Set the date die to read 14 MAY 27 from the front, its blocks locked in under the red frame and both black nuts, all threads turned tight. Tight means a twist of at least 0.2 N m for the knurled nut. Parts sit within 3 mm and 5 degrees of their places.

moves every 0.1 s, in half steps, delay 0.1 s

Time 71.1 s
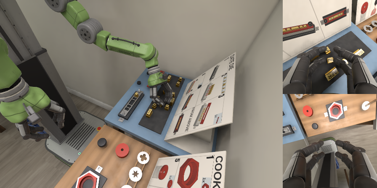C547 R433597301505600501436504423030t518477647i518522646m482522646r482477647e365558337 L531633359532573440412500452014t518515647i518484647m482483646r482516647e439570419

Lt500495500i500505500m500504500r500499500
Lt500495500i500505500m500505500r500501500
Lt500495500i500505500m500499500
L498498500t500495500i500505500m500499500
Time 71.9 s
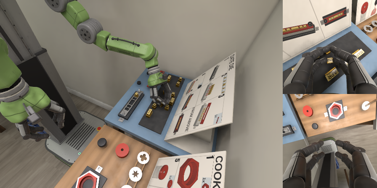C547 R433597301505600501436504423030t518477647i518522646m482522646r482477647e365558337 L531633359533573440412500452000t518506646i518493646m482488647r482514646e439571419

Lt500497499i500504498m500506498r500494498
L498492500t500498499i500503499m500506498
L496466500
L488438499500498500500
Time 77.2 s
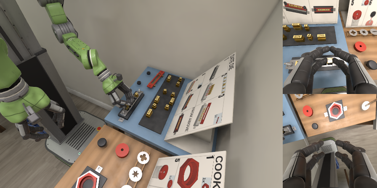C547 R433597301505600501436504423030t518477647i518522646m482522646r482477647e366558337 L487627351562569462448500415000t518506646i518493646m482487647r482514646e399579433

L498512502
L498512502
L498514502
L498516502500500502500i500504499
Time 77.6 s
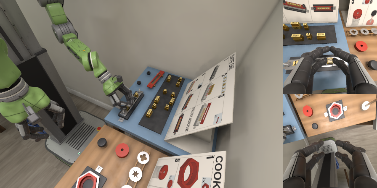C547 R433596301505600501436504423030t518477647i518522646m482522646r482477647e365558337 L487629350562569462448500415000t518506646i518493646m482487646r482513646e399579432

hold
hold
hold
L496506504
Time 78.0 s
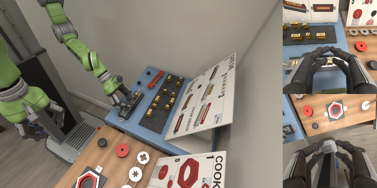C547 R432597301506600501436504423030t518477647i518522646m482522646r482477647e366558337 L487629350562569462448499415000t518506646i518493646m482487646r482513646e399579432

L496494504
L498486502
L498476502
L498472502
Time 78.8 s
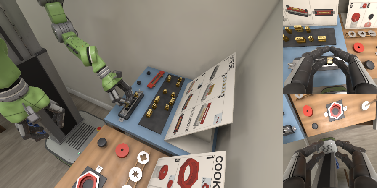C547 R433597301505600501436504423030t518477647i518522646m482522646r482477647e366558337 L487623351561569462448500415000t518506646i518493646m482487647r482514646e398578433

hold
hold
hold
L498506502500498500500
L500514502500496500500
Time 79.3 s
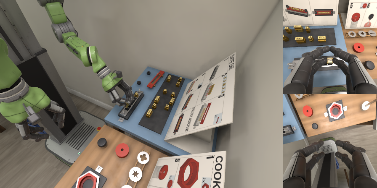C547 R433597301505600501436504423030t518477647i518522646m482522646r482477647e365558337 L487623351561569462448500415000t518506646i518493646m482487647r482514646e399578433

L500518500
L498516500
L498516502
L498512502
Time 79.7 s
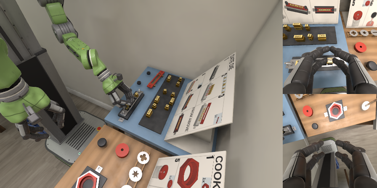C547 R433597301505600501436504423030t518477647i518522646m482522646r482477647e366558337 L487627350562569463449500414000t518506646i518493646m482487647r482514646e399578432

L498512502
L498512502
L498514502
L498516502
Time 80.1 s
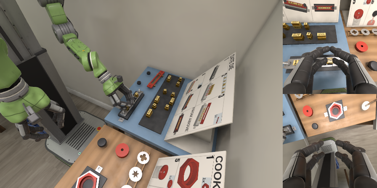C547 R433596301505600501436504423030t518477647i518522646m482522646r482477647e366558337 L487629350562569463449499414000t518506646i518493646m482487647r482514646e399579432

L498516502
hold
hold
L500488502
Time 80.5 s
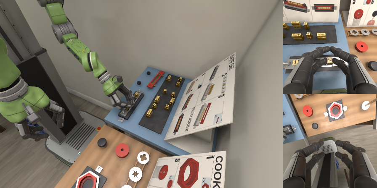C547 R432596301506600501436504423030t518477647i518522646m482522646r482477647e366558337 L488629350562569463449500414000t518506646i518493646m482487646r482513646e399579432

L510462495500504500500
L538448469500518500500e526502472
L562458447500532500500
L578474436500538500500
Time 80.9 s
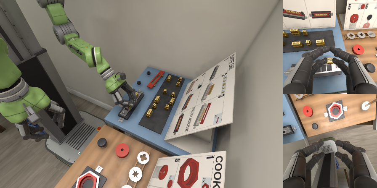C547 R433597301506600501436504423030t518477647i518522646m482522646r482477647e366558337 L495621344557570456439500421000t518506646i518493646m482487647r482514646e405579426

L583490432500540500500
L578512436500540500500
L566528447500538498500
L540538469500528498500
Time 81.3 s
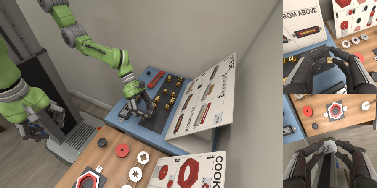C547 R433597301505600501436504423030t518477647i518522646m482522646r482477647e366558337 L511624330542570442419500442000t518506646i518493646m482487647r482514646e424574413

L515540489498520500500
L500538500498512500500
L498530502500506500500
L498518502
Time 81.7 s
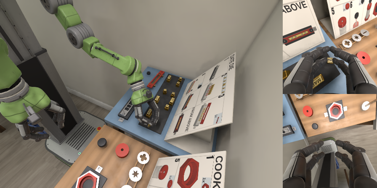C547 R433596301506600501436504423030t518477647i518522646m482522646r482477647e365558337 L514632328536569437413500450000t518506646i518493646m482487647r482514646e429573411

hold
hold
hold
hold
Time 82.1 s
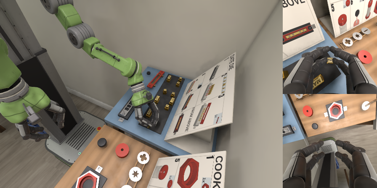C547 R433597301505600501436504423030t518477647i518522646m482522646r482477647e365558337 L514633328536569437413500451000t518506646i518493646m482487647r482514646e429573411

Lt500498499i500503498
Lt500503500i500498500m500502499r500498499
Lt500512501i500490501m500496500r500504500
Lt500516500i500485501m500492500r500507500
Lt500512500m500491500r500507500
Lm500494500
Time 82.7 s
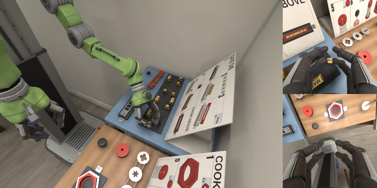C547 R433597301505600501436504423030t518477647i518522646m482522646r482477647e365558337 L514632328536569437413500451021t518519646i518482647m482482647r482518646e429573411

Lr500502500
hold
L498496502t500499500i500501500
L498490502
L498482500
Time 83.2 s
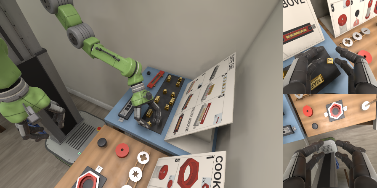C547 R433597301505600501436504423030t518477647i518522646m482522646r482477647e365558337 L514632328536569437413500451028t518522646i518478647m482478647r482521647e429573411

L498470500
L498462502
L498458502
L498456500
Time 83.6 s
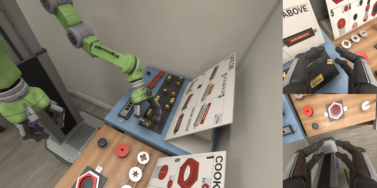C547 R433597301505600501436504423030t518477647i518522646m482522646r482477647e365558337 L514626328536569437413500450026t518521646i518479647m482478647r482521647e428573411

L498464500
L498474502
L498486502
hold
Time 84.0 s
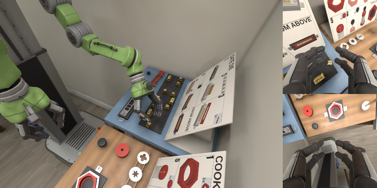C547 R433597301505600501436504423030t518477647i518522646m482522646r482477647e365558337 L513619328536569437413500451026t518521646i518479647m482478647r482521647e428572412

L500498500
hold
L498502502i500502500m500501500r500499500
L498512502502498500500t500496499i500507498m500507498r500494498
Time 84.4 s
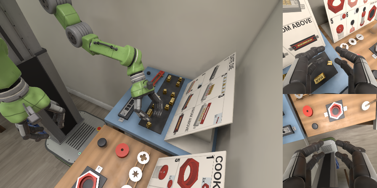C547 R433597301505600501436504423030t518477647i518522646m482522646r482477647e365558337 L514619328536569437413500451026t518521646i518479647m482478647r482521647e428572411

L500520502504494502500t500501500i500501500m500501500r500499500
L500524500t500497500i500505499m500505499r500495499
L500522502t500501501i500497501m500498501r500502501
L500510502500498500500
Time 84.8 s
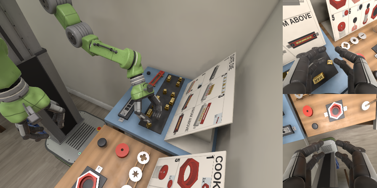C547 R433597301505600501436504423030t518477647i518522646m482522646r482477647e365558337 L514624328536571440414500448020t518519646i518483646m482482646r482518646e428572411

hold
Lm500499500
hold
L498502502
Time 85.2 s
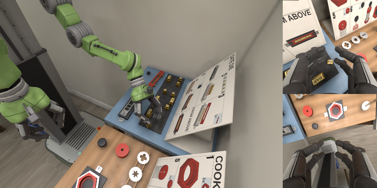C547 R433597301505600501436504423030t518477647i518522646m482522646r482477647e365558337 L514624328537571440415500448024t518520647i518480647m482480647r482520647e428572411

L496512502
L496524500
L496528500
L498526500
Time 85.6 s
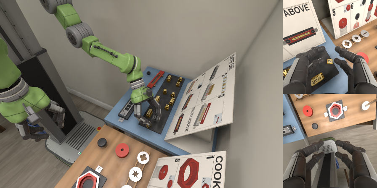C547 R433597301505600501436504423030t518477647i518522646m482522646r482477647e365558337 L514629328537571440415500448024t518520647i518480647m482480647r482520647e429573410

L498520502
L498514502
hold
hold
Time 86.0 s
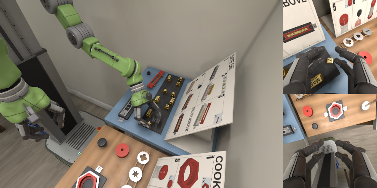C547 R433597301505600501436504423030t518477647i518522646m482522646r482477647e365558337 L514633328537571440415500448024t518520647i518480647m482480647r482520647e429573410

Lt500499500i500501500
Lt500494500i500506500m500505500r500495500
L498500500
Lt500494500i500506500m500505500r500495500
Lt500494500i500506500m500505500r500495500
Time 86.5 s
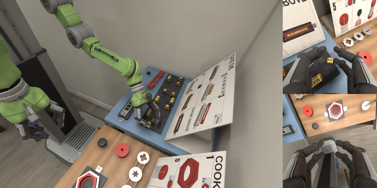C547 R433597301505600501436504423030t518477647i518522646m482522646r482477647e365558337 L513633328537571440415500448014t518515647i518485647m482484647r482516647e429573410

Lt500494500i500506500m500505500r500495500
Lt500494500i500506500m500505500r500495500
Lt500494500i500506500m500500499r500500499
Lt500499499i500503498m500504498r500496498
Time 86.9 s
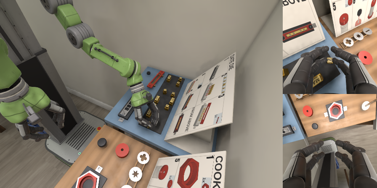C547 R433597301505600501436504423030t518477647i518522646m482522646r482477647e365558337 L513633328537571440415500448000t518507647i518492647m482486648r482514647e429573410

Lt500496497i500507496m500510496r500490496
Lt500492495i500513493m500516494r500484494
Lt500493497i500511495m500514495r500486495
Lt500499499i500503499m500506498r500494498
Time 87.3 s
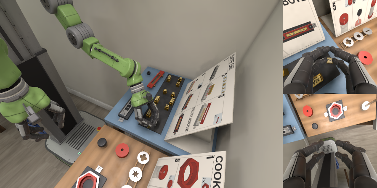C547 R433597301505600501436504423030t518477647i518522646m482522646r482477647e365558337 L513633328537571440415500448000t518506646i518494645m482487647r482513647e429573410

L498478502
L496448504500502500500i500502499
L481434515502520500500
L460438533502550500500i500503499
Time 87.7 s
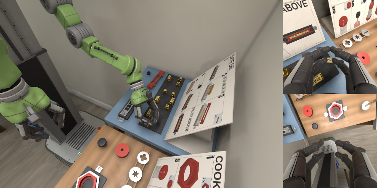C547 R433597301505600501436504423030t518477647i518522646m482522646r482477647e365558337 L513626328536571439414500450000t518507646i518494646m482487647r482513647e428573412

L441456548500570500500
L430478557498578500500
L428494559498580502500
L430498557500578502500
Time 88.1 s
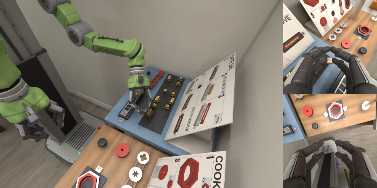C547 R433597301505600501436504423030t518477647i518522646m482522646r482477647e365558337 L499618339503571430400501497000t518507646i518494646m482487647r482513647e429572417

L439502548500566502500
L453506537500550502500
L468510526500534502500
L479518518500520502500
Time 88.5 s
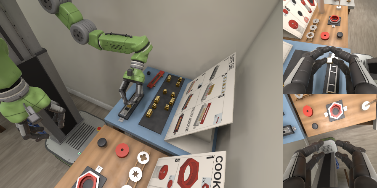C547 R433597301505600501436504423030t518477647i518522646m482522646r482477647e365558337 L487619348473571435408501539000t518507646i518494646m482487647r482513647e432571418

L489516509500510502500
L494508504502504500500
hold
hold
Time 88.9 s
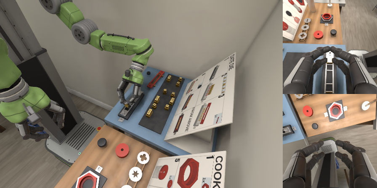C547 R433597301505600501436504423030t518477647i518522646m482522646r482477647e365558337 L485622350469571437410500545000t518507646i518494646m482487647r482513647e433571418

hold
L498506498
L496514498
L496518500
L498518500
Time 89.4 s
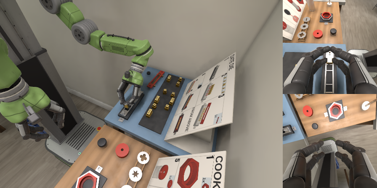C547 R433597301505600501436504423030t518477647i518522646m482522646r482477647e365558337 L484625349469571437411500545000t518507646i518494646m482487647r482513647e433571418

L498514502
L498512502
L498512500
L498512500
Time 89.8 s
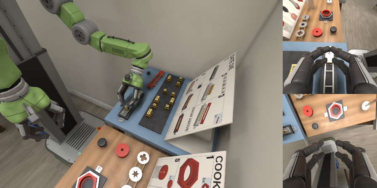C547 R433597301505600501436504423030t518477647i518522646m482522646r482477647e365558337 L484628350469571437411500545000t518507646i518494646m482487647r482513647e433571417

L498510500
L498508502
L498504502
hold
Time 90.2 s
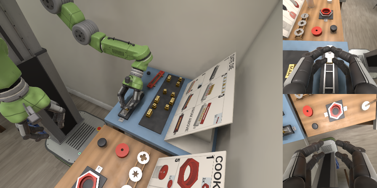C547 R433597301505600501436504423030t518477647i518522646m482522646r482477647e365558337 L484631349469571437411500545000t518507646i518494646m482487647r482513647e434572417

hold
hold
Lt500499500i500501499m500505498r500495498
L498500500498502498500t500505501i500495500m500501499r500500499
L498500500498500500500t500511501i500489501m500495500r500505500
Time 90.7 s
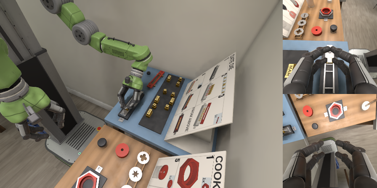C547 R433597301505600501436504423030t518477647i518522646m482522646r482477647e365558337 L484631349469571437411501545000t518508646i518493646m482487647r482513647e434572417

Lt500512501i500487501m500493500r500507500
L498496502t500508500m500493500
L500492502m500497500
L500478500r500501500
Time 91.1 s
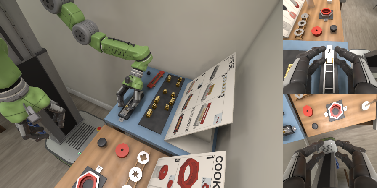C547 R433597301505600501436504423030t518477647i518522646m482522646r482477647e365558337 L484630350469571437410500545023t518520647i518480647m482480647r482520647e434572418

L498462500
L496452500
L498450500
L498468502
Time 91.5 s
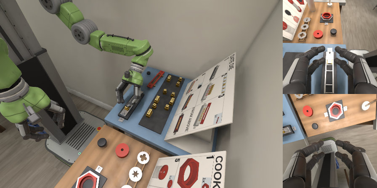C547 R433597301505600501436504423030t518477647i518522646m482522646r482477647e365558337 L484621349469571437410500544024t518520647i518480647m482480647r482520647e432571418

hold
hold
L498500500
hold
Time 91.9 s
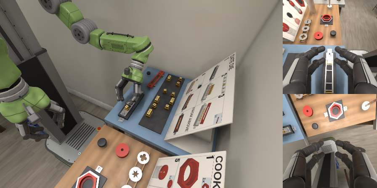C547 R433597301505600501436504423030t518477647i518522646m482522646r482477647e365558337 L484620350469571437410500545024t518520647i518480647m482480647r482520647e433570418

hold
B503499500
B512495500
B524490500
